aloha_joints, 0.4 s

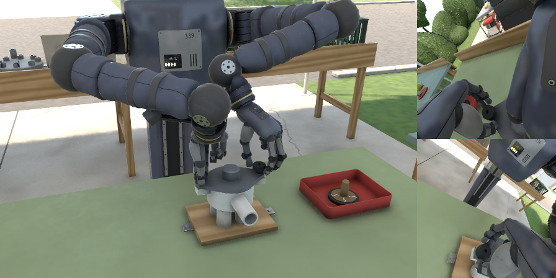R joints 89 13 -95 61 125 -102 -114, 511 -50 135, 0 0 -100, -96 26 0, 33, tips 15 23 125, 23 70 125, 6 70 125, -10 40 66, -21 39 60. L joints 103 21 -110 111 67 -95 129, 507 86 135, 0 0 -100, -78 -63 0, 33, tips 15 -23 125, 24 -71 126, 6 -70 125, -10 -40 66, -21 -39 60. Torso joints 700. Base. Camera 1221 -242 558, -87 26 -42, 28 96 0
[1.794, 0.369, -1.912, 1.932, 1.167, -1.655, 2.248, 0.34, 0.015, -0.023, 0.125, 0.024, -0.071, 0.126, 0.006, -0.070, 0.125, -0.010, -0.040, 0.066, -0.021, -0.039, 0.060, 1.555, 0.228, -1.649, 1.071, 2.182, -1.778, -1.992, 0.34, 0.015, 0.023, 0.125, 0.023, 0.070, 0.125, 0.006, 0.070, 0.125, -0.010, 0.040, 0.066, -0.021, 0.039, 0.060, 0.700, 0.000, 0.000, 0.000]

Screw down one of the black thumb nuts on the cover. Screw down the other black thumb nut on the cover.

[1.796, 0.378, -1.915, 1.943, 1.152, -1.638, 2.224, 0.10, 0.015, -0.027, 0.125, 0.024, -0.066, 0.126, 0.006, -0.062, 0.125, -0.010, -0.041, 0.066, -0.021, -0.039, 0.060, 1.553, 0.238, -1.646, 1.080, 2.185, -1.764, -1.968, 0.23, 0.015, 0.027, 0.125, 0.023, 0.064, 0.125, 0.006, 0.065, 0.125, -0.010, 0.040, 0.066, -0.021, 0.039, 0.060, 0.700, 0.000, 0.000, 0.000]
